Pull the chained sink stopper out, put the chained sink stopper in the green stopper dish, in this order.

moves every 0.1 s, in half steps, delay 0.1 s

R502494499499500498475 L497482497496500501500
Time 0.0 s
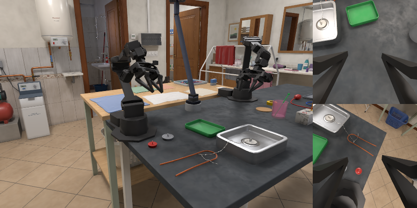C516 R498541427540580454451476416066 L609557496454586477467508594066

R516498497499496498500
R536504496500488497500
R568514498503476495500
R598528499508466494500
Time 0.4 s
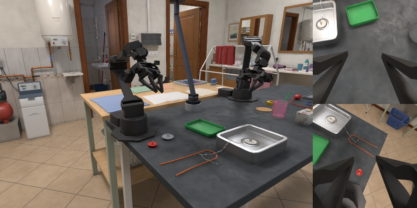C516 R502542426543579457455477414041 L609557496454586477467508594066

R618538499509460492500
R634542496511454491500
R640542494511452491500 L497482497
R641540492511454488500
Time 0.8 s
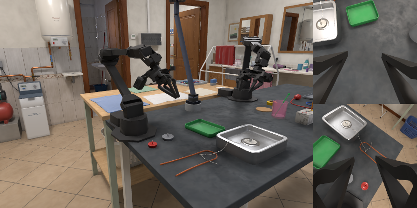C516 R522549426554580474478484404041 L609557496454586477467508594066

R644532493511456485500
R647526493511456485500
R648526494511456485500
R648530494511456485500
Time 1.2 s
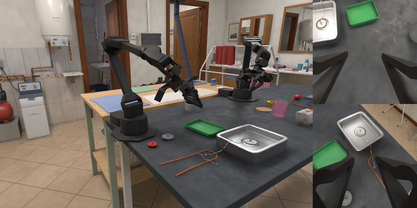C516 R544557426562578496504491400041 L609557496454586477467508594066

R648532494511456485500
R645532494513456487500
R640532494513456487500
R634538496513454487500
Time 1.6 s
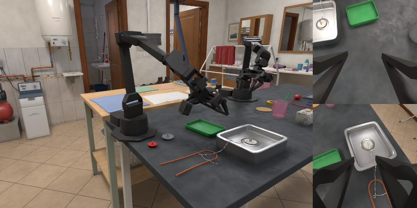C516 R563563425564575515527496404041 L609557496454586477467508594066

R624548496513460487500
R611558496510468490500
R588560497506478492500
R564556499
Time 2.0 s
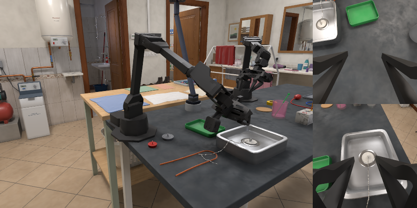C516 R581574425562571533547500412041 L609557496454586477467508594066

R541546500
R527534498
R520518496
hold
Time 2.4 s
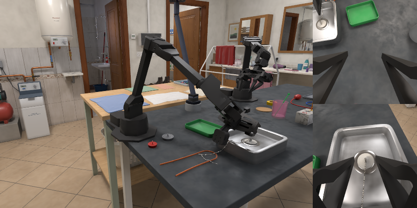C516 R587584425561570537551501414041 L609557496454586477467508594066

hold
hold
R512488495499500496487
R514496499
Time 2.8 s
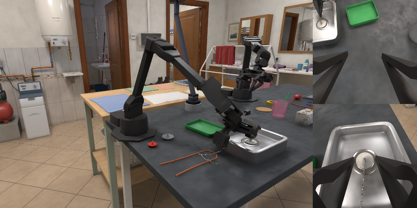C516 R587585425561570537550501414040 L609557496454586477467508594066

R517506502
R518516506
R519524508
R517524504
